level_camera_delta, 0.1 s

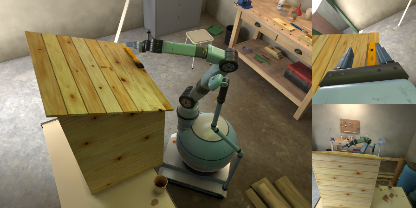R -153 929 1413, -71 35 61, 70 40 59, 66. Camera 2365, 0 73 68, 100 0 0

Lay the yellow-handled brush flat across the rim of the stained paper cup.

R529504456485507491500
